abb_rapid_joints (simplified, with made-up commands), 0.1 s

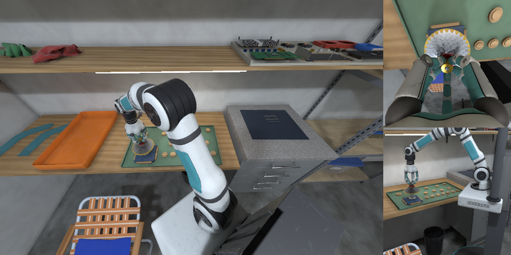R joints -10 24 97 0 59 -165, 598 96 177, 0 0 -100, -100 9 0, 22, tips 0 -19 148, 18 -6 148, 11 16 148, -11 16 148, -18 -6 148. Torso joints 632. Base. Camera 8 139 781, 57 -42 -71, -59 -81 0
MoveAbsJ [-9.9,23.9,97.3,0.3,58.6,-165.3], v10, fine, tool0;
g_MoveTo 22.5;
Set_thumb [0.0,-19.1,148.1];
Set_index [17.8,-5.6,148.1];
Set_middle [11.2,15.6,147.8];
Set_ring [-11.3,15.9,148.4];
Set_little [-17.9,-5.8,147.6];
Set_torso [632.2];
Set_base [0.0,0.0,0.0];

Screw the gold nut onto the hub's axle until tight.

MoveAbsJ [-9.9,24.0,97.4,0.3,58.5,-165.2], v10, fine, tool0;
g_MoveTo 5.4;
Set_thumb [0.0,-5.1,140.1];
Set_index [-0.2,0.4,136.1];
Set_middle [0.2,0.6,136.8];
Set_ring [0.7,-0.1,136.4];
Set_little [-0.9,-0.8,136.6];
Set_base [0.1,0.0,0.0];
